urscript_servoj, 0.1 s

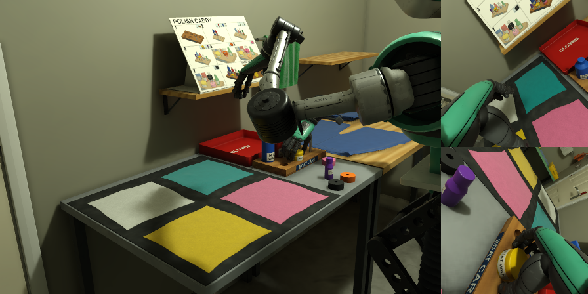R joints 54 42 -55 63 98 -62 -91, 577 -237 847, 26 0 -97, 2 100 1, 70, tips 15 4 125, 21 89 125, 4 89 126, -13 89 122, -28 91 108. L joints 73 30 -50 107 44 -103 53, 522 85 1136, 0 0 -100, -100 0 0, 96, tips 15 12 123, 21 -106 124, 4 -106 125, -13 -107 122, -28 -104 102. Torso joints 311. Base. Camera -217 1057 1365, 65 -70 -30, -74 -67 -3
servoj([0.9406, 0.7276, -0.9644, 1.1037, 1.7189, -1.0889, -1.5886]) # right
rq_move(70) # right
set_thumb([0.015, 0.004, 0.125]) # right
set_index([0.021, 0.089, 0.125]) # right
set_middle([0.004, 0.089, 0.126]) # right
set_ring([-0.013, 0.089, 0.122]) # right
set_little([-0.028, 0.091, 0.108]) # right
servoj([1.2785, 0.5209, -0.8721, 1.8599, 0.7766, -1.8052, 0.9283]) # left
rq_move(0) # left
set_thumb([0.015, 0.012, 0.123]) # left
set_index([0.021, -0.106, 0.124]) # left
set_middle([0.004, -0.106, 0.125]) # left
set_ring([-0.013, -0.107, 0.122]) # left
set_little([-0.028, -0.104, 0.102]) # left
set_torso([0.311])
set_base([0.000, 0.000, 0.0000])

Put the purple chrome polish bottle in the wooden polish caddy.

servoj([0.9432, 0.7304, -0.9635, 1.1090, 1.7182, -1.0920, -1.5835]) # right
set_middle([0.004, 0.090, 0.126]) # right
set_ring([-0.013, 0.090, 0.122]) # right
set_base([0.000, 0.000, 0.0001])
